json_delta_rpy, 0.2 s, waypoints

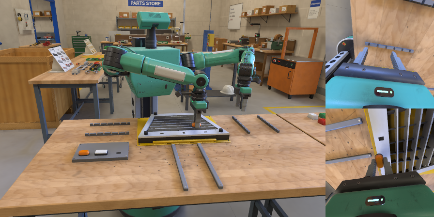R 616 39 87, 0 0 -100, -97 25 0, 23. L 490 389 88, 0 0 -100, 97 -26 0, 70. Base. Camera 1454 -451 509, -88 34 -34, 35 94 1

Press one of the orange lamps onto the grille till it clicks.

{"right": {"position": {"x": -1.0, "y": 52.7, "z": -15.8}, "rotation": {"roll": 0.3, "pitch": 0.1, "yaw": -0.1}, "grip": 0.09}, "left": {"position": {"x": -0.1, "y": -0.6, "z": 0.3}}}
